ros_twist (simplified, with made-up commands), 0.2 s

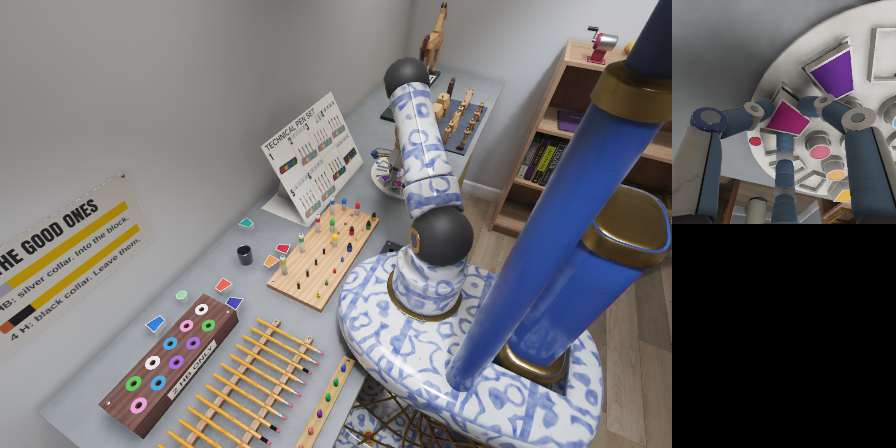R 295 -479 40, 1 0 -100, -10 -99 0, 27, tips 0 -19 146, 20 12 147, -19 12 147. Base. Camera 16 497 822, 33 -63 -70, -88 -48 2

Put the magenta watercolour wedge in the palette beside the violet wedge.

twist: {linear: {x: -0.001, y: 0.000, z: -0.023}, angular: {x: 0.00, y: 0.00, z: 0.00}}
gripper: {position: 0.012}
thumb: {thumb_x: 0.000, thumb_y: 0.000, thumb_z: 0.000}
index: {index_x: 0.000, index_y: 0.000, index_z: 0.000}
middle: {middle_x: -0.002, middle_y: -0.005, middle_z: -0.003}
cmd_vel: {linear: {x: 0.000, y: 0.000}, angular: {z: 0.00}}
